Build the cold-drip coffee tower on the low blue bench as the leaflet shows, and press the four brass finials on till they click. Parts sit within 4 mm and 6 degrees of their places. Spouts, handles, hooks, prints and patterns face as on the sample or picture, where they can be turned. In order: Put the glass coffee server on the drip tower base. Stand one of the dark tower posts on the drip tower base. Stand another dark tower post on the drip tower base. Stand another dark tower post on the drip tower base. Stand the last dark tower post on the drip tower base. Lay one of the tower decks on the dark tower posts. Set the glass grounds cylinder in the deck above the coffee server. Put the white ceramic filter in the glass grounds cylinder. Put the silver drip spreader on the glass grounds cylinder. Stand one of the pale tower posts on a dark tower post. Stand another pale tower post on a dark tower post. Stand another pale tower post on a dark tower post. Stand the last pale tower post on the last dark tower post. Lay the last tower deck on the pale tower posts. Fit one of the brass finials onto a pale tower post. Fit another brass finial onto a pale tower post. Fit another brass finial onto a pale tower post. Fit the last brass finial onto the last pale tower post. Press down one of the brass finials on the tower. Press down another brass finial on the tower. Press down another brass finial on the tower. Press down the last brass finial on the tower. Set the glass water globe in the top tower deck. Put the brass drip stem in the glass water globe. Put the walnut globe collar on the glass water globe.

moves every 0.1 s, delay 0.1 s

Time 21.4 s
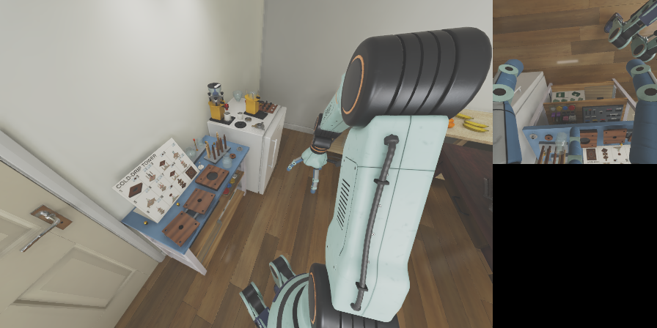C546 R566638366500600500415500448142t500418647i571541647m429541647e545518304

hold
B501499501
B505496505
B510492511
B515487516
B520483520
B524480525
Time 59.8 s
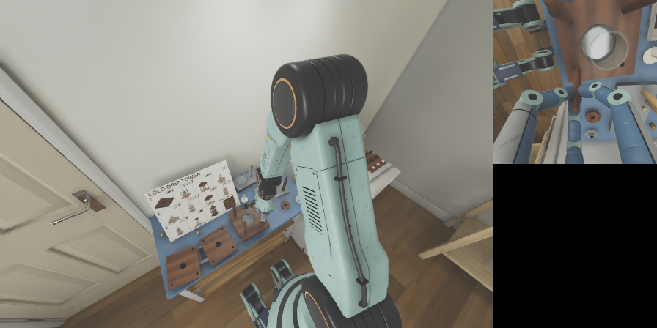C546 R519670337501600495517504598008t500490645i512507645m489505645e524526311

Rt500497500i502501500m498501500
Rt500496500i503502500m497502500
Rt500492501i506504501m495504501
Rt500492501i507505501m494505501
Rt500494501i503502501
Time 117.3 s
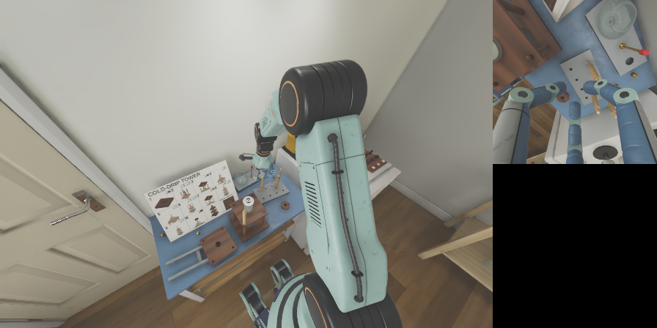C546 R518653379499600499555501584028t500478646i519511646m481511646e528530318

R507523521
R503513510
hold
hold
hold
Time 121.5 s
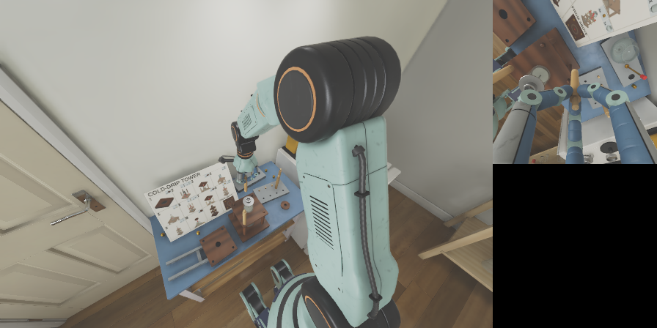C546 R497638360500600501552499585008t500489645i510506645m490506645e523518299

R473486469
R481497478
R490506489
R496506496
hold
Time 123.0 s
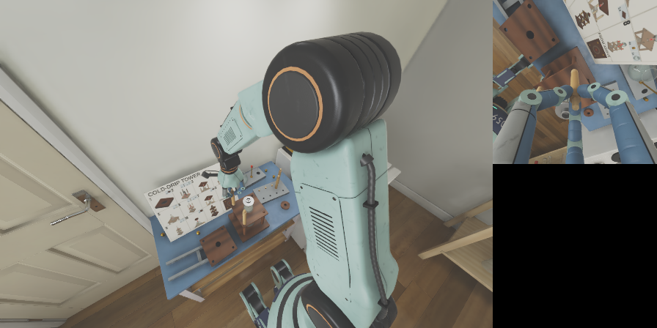C546 R485642346500600500550500586008t500489645i510506645m490506645e520518295

R501514499
R500515500
R501512500
hold
hold
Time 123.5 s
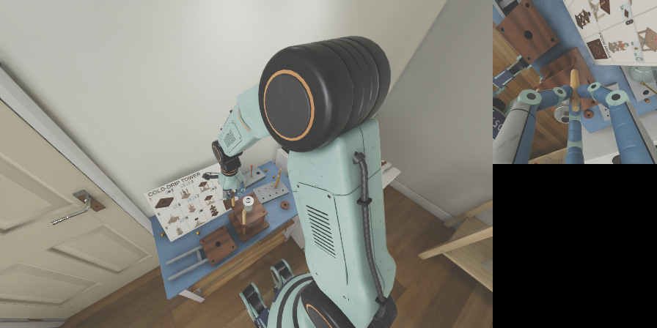C546 R485644346500600500550500586007t500489644i510506645m490506644e519519297

R500506499t500520488i473485480m526485480
R500502499t500507497i490494495m510494495
R500502500t500499500i501500500m499500500
R501502500t500497500i502501500m498501500
Rt500496500i504502500m497502500
Rt500493501i506504501m494504501
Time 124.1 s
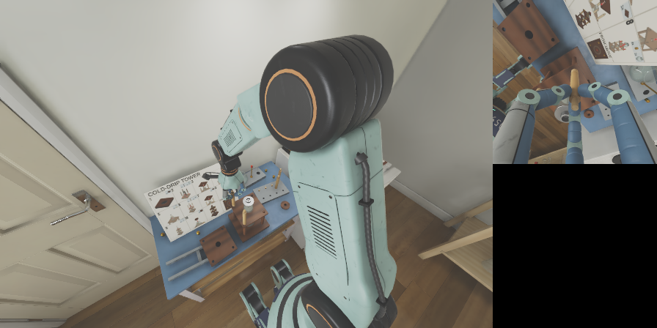C546 R485644346500600500550500586012t500486645i512507645m488507645e519518296

Rt500492501i507504501m494504501
Rt500495501i504503501
R500493500
R500480500
R501473501
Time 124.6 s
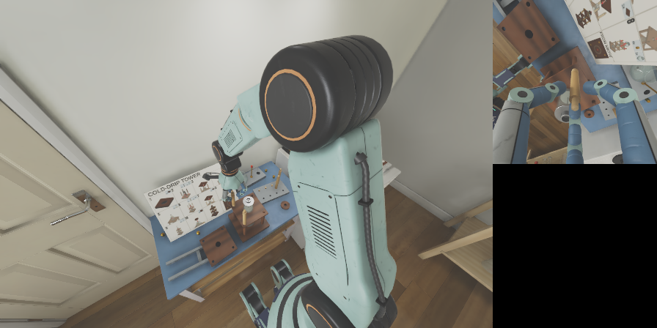C546 R485643346500600500550500586028t500478646i519511646m481511646e519518296

R503474501
R511482503
R523495507
R535505510500501500500
R544512512
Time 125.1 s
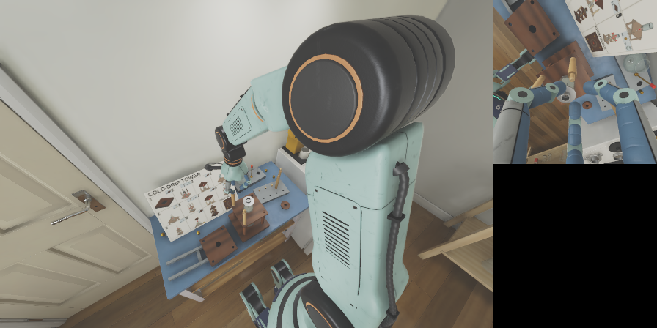C546 R491633348500600500550500586028t500478646i519511647m481511646e525514290

R548516515500501500500
R546517517500501500500
R544517520500501500500
R542519524500501499500
R539519530501502499500
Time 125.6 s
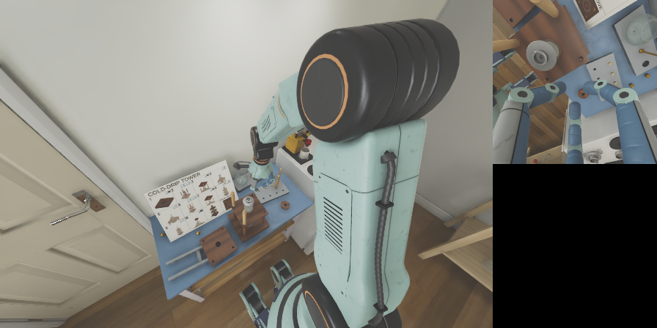C546 R515641356499600499552501585028t500478646i519511647m481511646e529516297

R535519535
R531518538500501499500
R528518541500501499500
R525519541
R523522541501501500500
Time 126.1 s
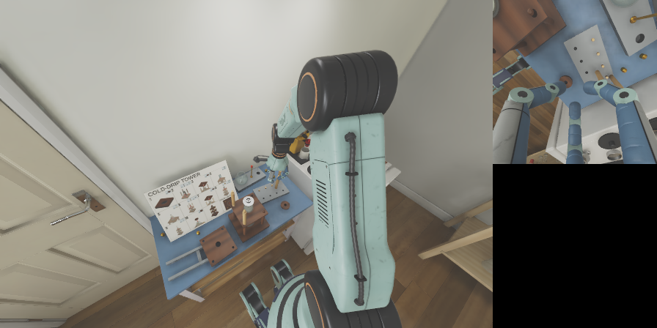C546 R534651375499600499554501584028t500478646i519511647m481511646e534526314

R519522534
R513521523501501500500
R506516512
R502508504
hold
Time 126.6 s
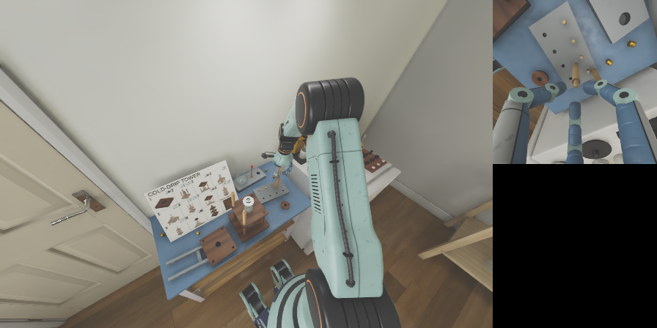C546 R543662390499600499556501583028t500478646i519511647m481511646e538539328

hold
hold
R499508500
R499517499500501499500
R499519499
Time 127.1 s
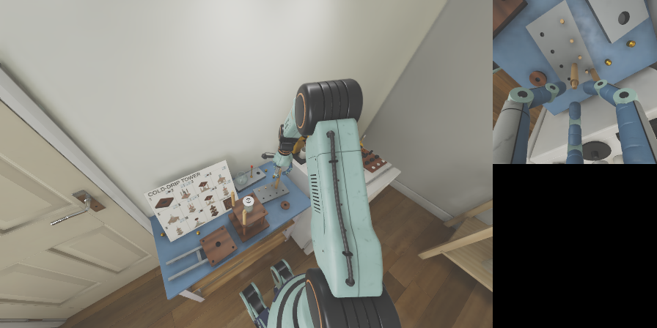C546 R543664390499600500556500583028t500478646i519511647m481511646e538540329

R499517500500500500500
R500515500
R500512500
R500508500
hold
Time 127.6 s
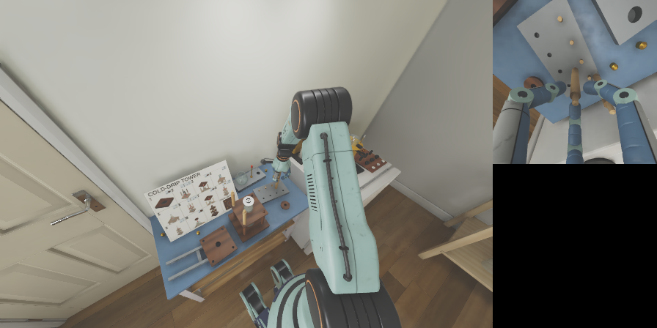C546 R543673390500600500556500583028t500478646i519511647m481511646e538545333

hold
hold
Rt500504500i496497500m503498500
hold
Rt500504500i496497500m503498500
Rt500504500i495498500m503498500
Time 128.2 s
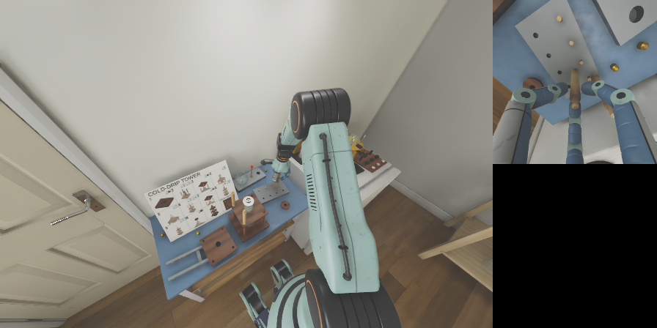C546 R543674390500600500556500583021t500481646i516509647m483510646e538545333

Rt500504500i495498500m503498500
Rt500504500i495497500m503498500
Rt500504501i495497500m504498501
Rt500502500i499499499m501499500
Rt500510495i486492491m514492492
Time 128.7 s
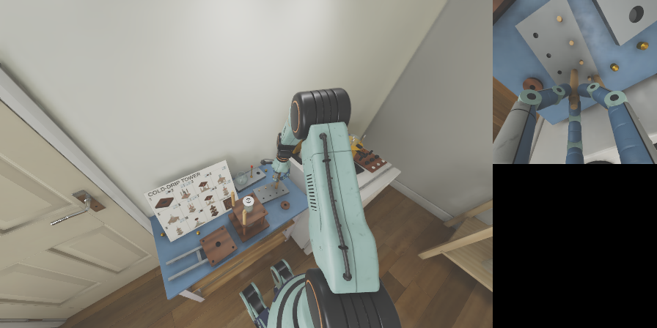C546 R543674390500600500556500583012t500486647i511506648m486508647e538545333

Rt500521486i473484478m527485479
Rt500529479i465480466m535480468
Rt500523485i470483475m528483477
Rt500518488i474485480m524485482
Rt500518489
hold
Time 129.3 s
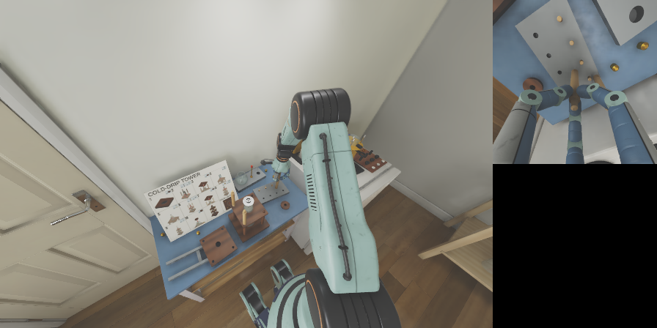C546 R543674390500600500556500583008t500488645i509505646m488507645e538545333

hold
R500489500
R498478497
R494472487500499500500
R489471476
R485470468500499500500
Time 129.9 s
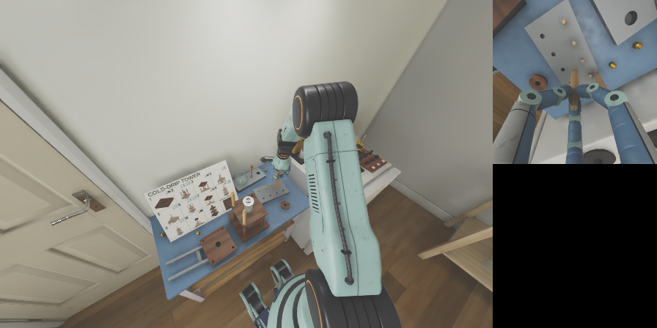C546 R542666388500600500556500583008t500488645i509505646m488507645e537539328

R483468462500498500500t500522486i471484477m527484478
R482468459t500524484i469483473m530482475
R481469458499499500500t500527482i466481469m533481471
R482471459499498500500
R481471458
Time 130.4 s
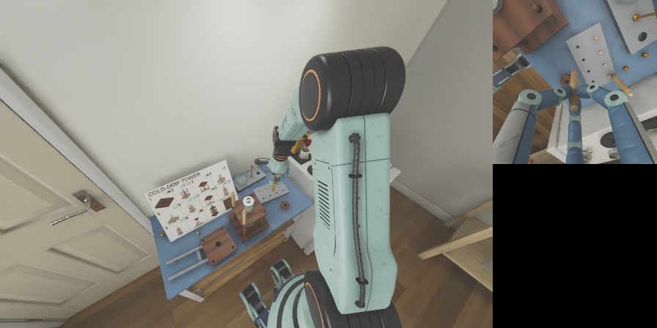C546 R532649368500600501554499584008t500488645i509505646m489507645e533522309

R481472457499499500500
R481473457499498500500
R482477460
R484482463
R489494475499499500500
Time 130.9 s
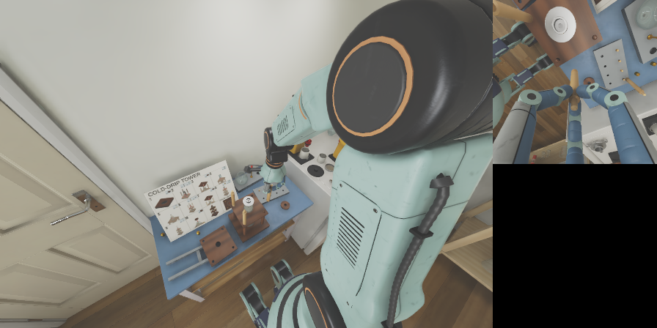C546 R522634345500600501551499586008t500488645i509505645m489507645e533510284

R494504487
R497505495t500524484i468482473m530482474
R499502499499500501500t500519488i474486480m524485481
Rt500519489i475486481m524485482
hold
